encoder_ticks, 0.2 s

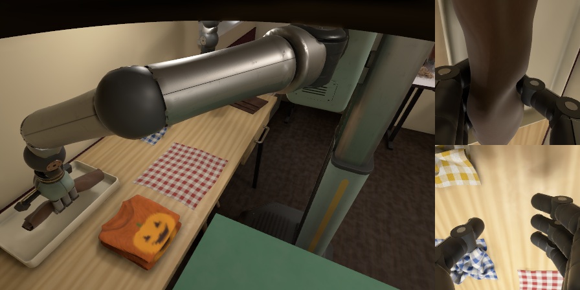R joints 107 31 -123 108 -61 -2 -13, 529 -163 922, 15 -1 -99, -99 3 -15, 48, tips 0 -34 145, 23 32 146, 0 32 147, -23 32 146. L joints 95 62 -123 71 -40 6 -76, 639 548 871, 39 0 -92, 92 -1 39, 6, tips 0 13 144, 23 -10 146, 0 -11 146, -23 -9 146. Torso joints 765. Base. Camera 36 749 1446, 32 -70 -64, -91 -42 1
3266,2397,649,3282,1352,2027,1899,48,0,-34,145,23,32,146,0,32,147,-23,32,146,3124,2755,644,2853,1596,2119,1183,6,0,13,144,23,-10,146,0,-11,146,-23,-9,146,765,0,0,2048

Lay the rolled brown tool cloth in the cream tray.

3266,2398,649,3282,1352,2027,1899,49,0,-34,145,23,32,146,0,32,147,-23,32,147,3107,2706,637,2778,1570,2167,1177,0,0,10,143,23,-10,145,0,-9,145,-23,-9,145,766,0,0,2048
